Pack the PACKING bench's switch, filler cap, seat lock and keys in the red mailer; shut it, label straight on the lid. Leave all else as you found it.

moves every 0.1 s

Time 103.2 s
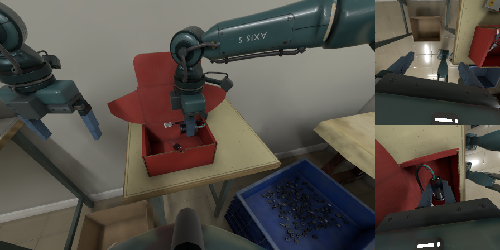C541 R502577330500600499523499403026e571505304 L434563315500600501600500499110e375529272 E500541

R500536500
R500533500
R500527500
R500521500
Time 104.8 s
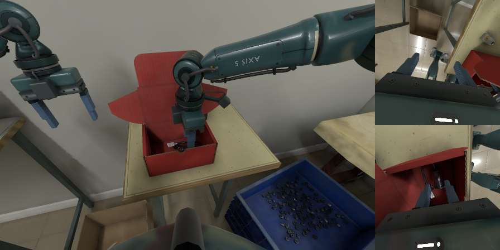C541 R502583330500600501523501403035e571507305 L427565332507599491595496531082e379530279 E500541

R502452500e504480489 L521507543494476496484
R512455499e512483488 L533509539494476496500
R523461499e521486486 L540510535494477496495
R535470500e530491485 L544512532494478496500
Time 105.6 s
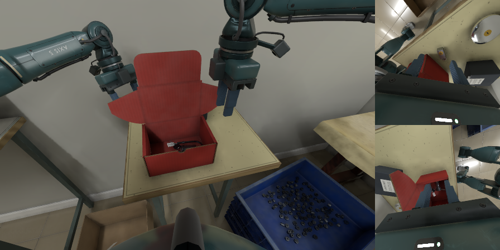C541 R524556330499600500523501403035e592499292 L456574359526595483557499582064e406532305 E500541

R547484500 L523529505498492499500
R547484500 L511520500
R544486500
R528492500
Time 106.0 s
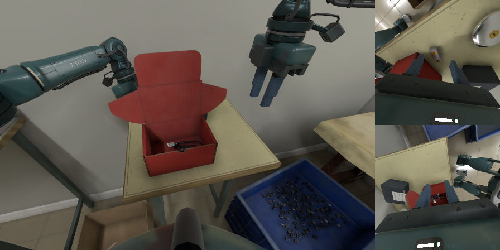C541 R547549330499600500523501403035e606501283 L464583362530594483548501588064e409536306 E500541

hold
R500500501
hold
L501501499
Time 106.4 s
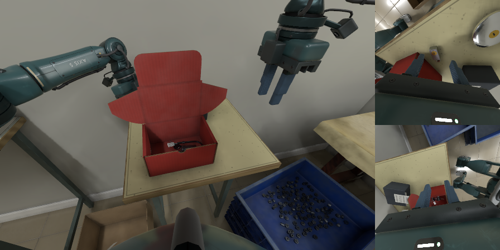C541 R549548330500600500523500403035e607502282 L464583362530594483548500588064e408536306 E500541

L505510496
L508519492
L509523491
L509522492
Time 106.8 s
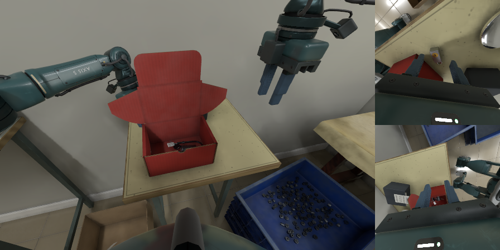C541 R549548330500600500523500403035e607502282 L467590359530594483548500588064e407539306 E500541

L508522494
L506520496
L505516497
L504511498
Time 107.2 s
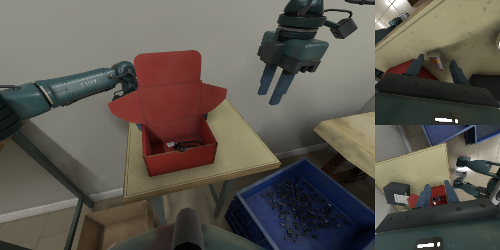C541 R549548330500600500523500403035e607502282 L470598357530594483548500588064e408543306 E500541

L502506499
hold
L500502500500500500460
L500502500500500500460
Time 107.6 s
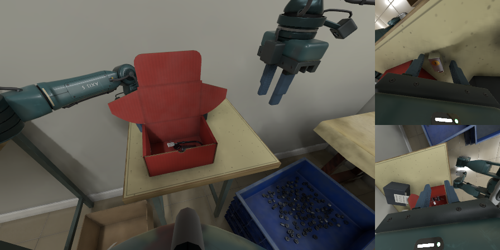C541 R549548330500600500523500403035e607502282 L470599357530594484548500588063e408543306 E500541

L500502500500500500460
L500502500500500500460
L500502500500500500460
R500500500
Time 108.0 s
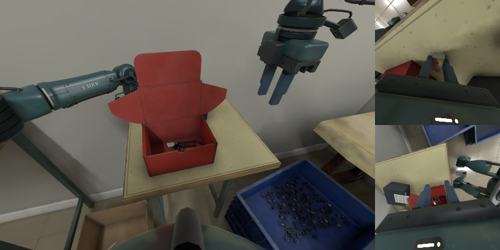C541 R549548330500600500523500403035e607502282 L470599357530594484548500588026e407543306 E500541

hold
hold
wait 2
L500498500
L500493500e500492501
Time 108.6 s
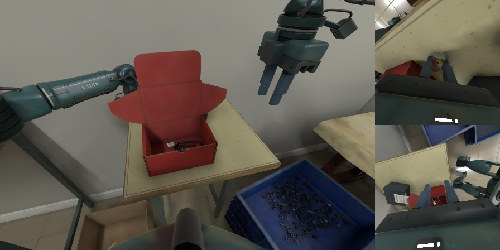C541 R549548330500600500523500403035e607502282 L470599357530594484548500588025e407543306 E500541

L500484500
L501476500
L500471500
L500467500
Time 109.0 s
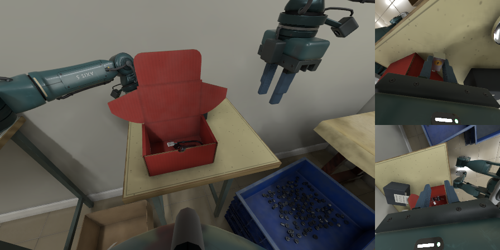C541 R549548330500600500523500403035e607501282 L470590357530594484548500588025e407538306 E500541

L500473500
L500487500
hold
hold
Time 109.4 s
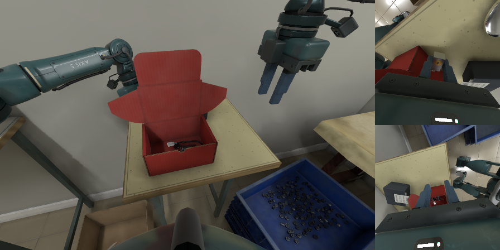C541 R549548330500600500523500403035e607501282 L470583357530594484548500588025e408535306 E500541

L477496498500500501500
L454491495501499502500
L443488490502497503500
L446489484502496505500
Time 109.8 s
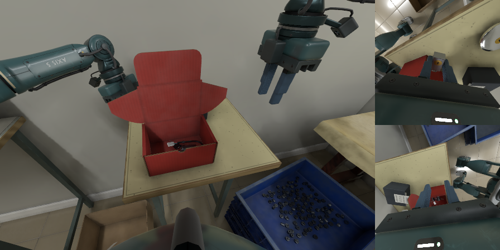C541 R549548330500600500523500403035e607502282 L455580354528595486546500589025e398534300 E500541

L454487474502495508500
L464485464503495510500
L479483456504494511500e473487468
L494481451503494510500e479486471
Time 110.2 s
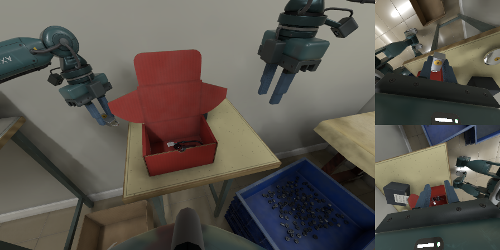C541 R549548330500600500523500403035e607501282 L439575343518598492540500592025e384530286 E500541

L511481452502495508500
L524482456502496507500
L536482464501497505500
L545483473501497504500
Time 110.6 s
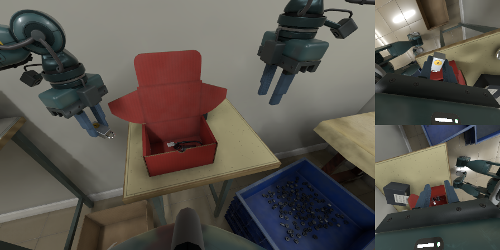C541 R549548330500600500523500403035e607502282 L447566322506600498532500595025e382525282 E500541

L552487487501498503500
L555491498501498503500e541479535
L555495508e546481534
L552501513501499501500
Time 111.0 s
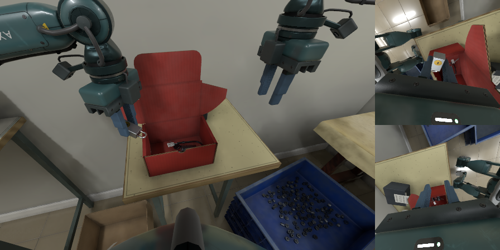C541 R549548330500600500523500403035e607502282 L470562320501600499530500596025e398517296 E500541

L541516513501499501500
L527531510
L513540506500500500500
L503543502
